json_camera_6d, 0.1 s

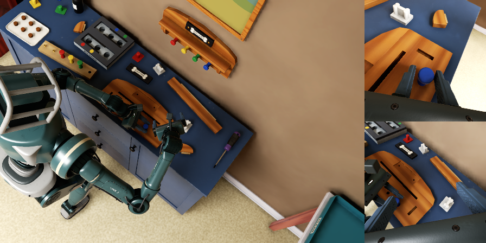R -60 -9 1577, -12 -47 88, 95 -30 -3, 110. L -174 26 1733, 59 50 63, -29 86 -42, 35. Base. Camera 1671, 16 -38 -91
{"right": {"position": [-0.060, -0.009, 1.577], "rotation": [-0.275, -0.832, -0.481, 0.954, -0.296, -0.033], "gripper": 0.110}, "left": {"position": [-0.174, 0.026, 1.733], "rotation": [0.752, -0.064, -0.656, -0.290, 0.862, -0.416], "gripper": 0.035}, "base": [0.000, 0.000, 0.000]}

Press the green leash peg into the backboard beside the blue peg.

{"right": {"position": [-0.060, -0.009, 1.577], "rotation": [-0.275, -0.833, -0.481, 0.954, -0.296, -0.033], "gripper": 0.110}, "left": {"position": [-0.177, 0.020, 1.724], "rotation": [0.753, -0.063, -0.655, -0.290, 0.862, -0.417], "gripper": 0.035}, "base": [0.000, 0.000, 0.000]}
